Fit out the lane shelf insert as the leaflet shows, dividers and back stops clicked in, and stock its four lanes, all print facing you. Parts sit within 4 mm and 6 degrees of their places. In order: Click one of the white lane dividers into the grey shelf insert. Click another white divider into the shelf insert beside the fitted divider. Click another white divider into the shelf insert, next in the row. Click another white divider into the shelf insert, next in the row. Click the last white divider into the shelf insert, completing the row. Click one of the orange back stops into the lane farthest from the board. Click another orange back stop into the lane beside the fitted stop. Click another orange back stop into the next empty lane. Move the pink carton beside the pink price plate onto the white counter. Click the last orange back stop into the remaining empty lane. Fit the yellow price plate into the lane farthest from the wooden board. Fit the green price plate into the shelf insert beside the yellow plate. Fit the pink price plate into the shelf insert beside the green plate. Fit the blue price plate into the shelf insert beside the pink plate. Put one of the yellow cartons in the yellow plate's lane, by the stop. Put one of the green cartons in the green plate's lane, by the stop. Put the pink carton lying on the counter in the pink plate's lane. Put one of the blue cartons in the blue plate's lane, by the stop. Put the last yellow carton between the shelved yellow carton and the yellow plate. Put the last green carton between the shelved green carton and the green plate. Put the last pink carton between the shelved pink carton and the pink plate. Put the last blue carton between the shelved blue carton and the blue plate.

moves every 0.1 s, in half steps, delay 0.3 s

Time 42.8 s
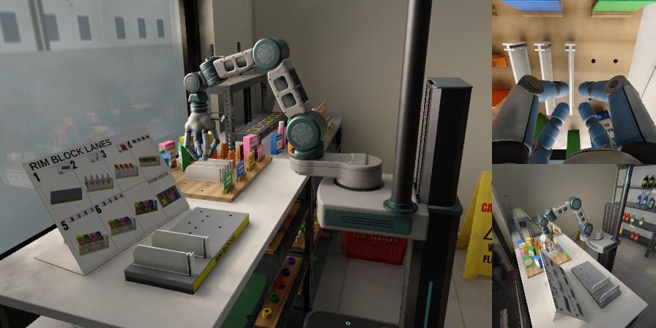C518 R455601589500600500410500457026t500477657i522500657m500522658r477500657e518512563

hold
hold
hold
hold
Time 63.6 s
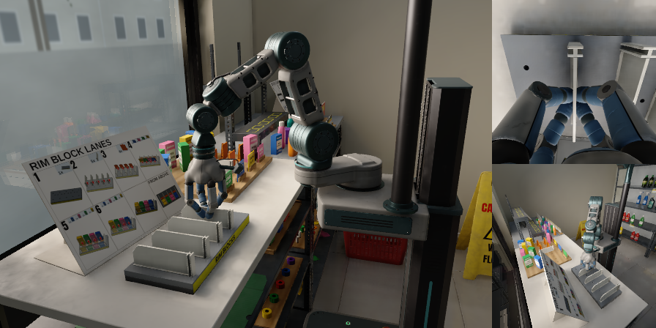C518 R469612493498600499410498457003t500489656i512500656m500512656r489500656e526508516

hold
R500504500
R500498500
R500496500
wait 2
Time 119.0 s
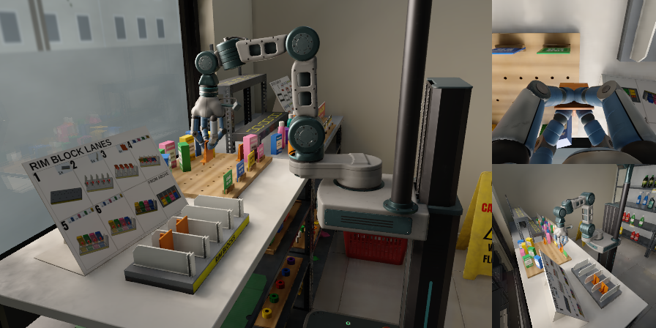C518 R465581553493600501410494458004t500489655i511500655m500512657r488500657e541505544

R495492387t499522485i466502473m498461467r539502467
R495494387t499522485i467502473m498461467r539502467
R495498385498498500500t499522485i467502473m498461467r539502467
R495508385498498498500i467502473m498461467r539502467
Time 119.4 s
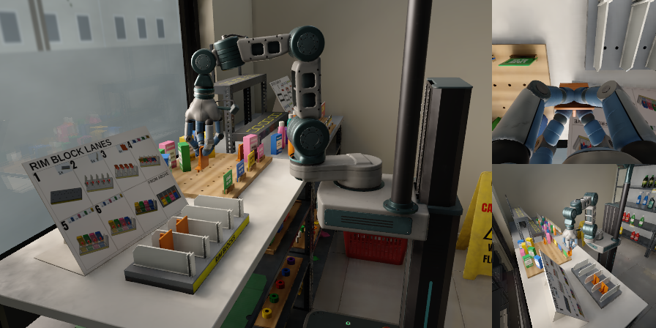C518 R464579529493600500409493458004t500489655i511500655m500512657r488500657e540505536

R494520391498500498500i467502473m498461467r539502467
R493542403498500496500t499521486i467502474m498460467r539502467
R496562419498500496500t499521486i467502474m498460467r539502467
R497580445501500494500t499521486i467502474m498460467r539502467
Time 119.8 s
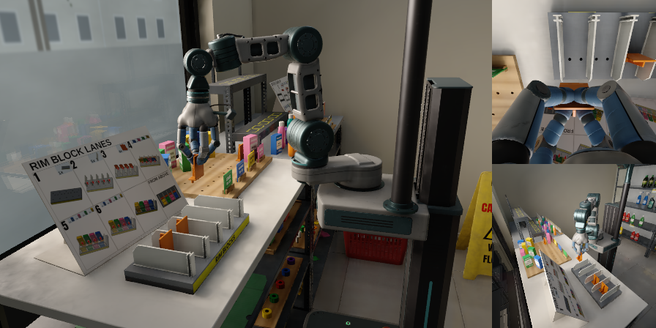C518 R463579504494600499410494458004t500489655i511500655m500512657r488500657e536506527

R499586466501500494500t499521486i467502474m498460467r539502467
R499572486500500496500t499521486i467502474m498460467r539502467
R500550496t499521486i467502474m497460467r539502467
R500524502t499521486i467502474m497460467r539502467
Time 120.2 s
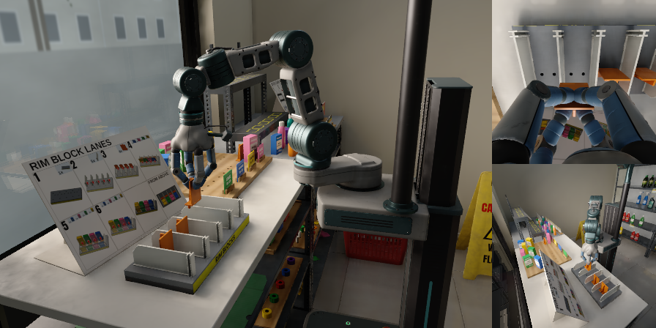C518 R462591487498600500409498458004t500489655i511500655m500512657r488500657e527508517

R500508502t499521486i467502474m497460466r539502467
Rt499521486i467502474m497460466r539502467
Rt499521486i467502474m497460466r540502467
Rt499521486i467502474m497460466r540502467
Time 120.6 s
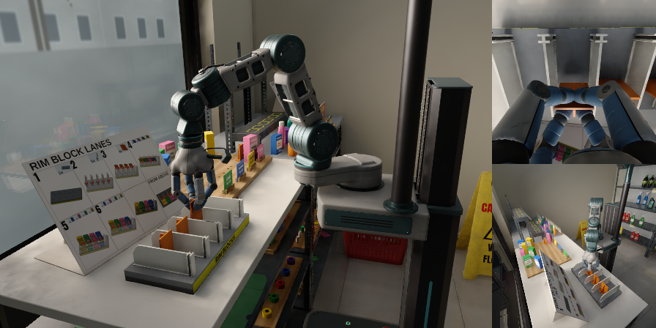C518 R462602484500600500409500458004t500489655i511500655m500512657r488500657e523510514

Rt499521487i468502475m497460467r540502467
R500502502500498504500t499521487i468502475m497460467r540502467
R502506502501498506500t499521486i468502474m497460466r540502466
R502508502501500506500t499521486i468502475m497460466r540502467
R500510500t499516490i474503481m497465473r534502474
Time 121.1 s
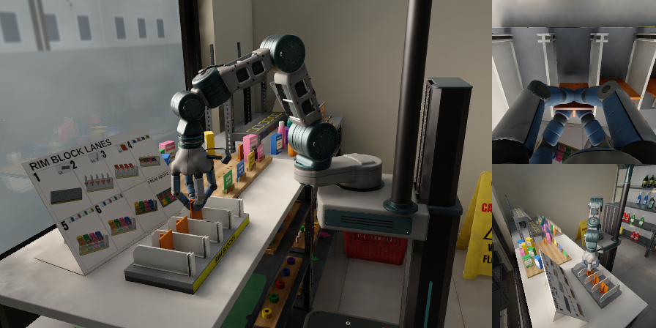C518 R462603485499600500409499458004t500489655i511500655m500512657r488500657e523510514

R500510502t499513493i478503486m497470478r530503479
R500510500t499513493i478503486m497469478r530503479
R500510500t499513493i478503486m496469478r532503477
R500512500t499513492i478503485m496468476r532503476
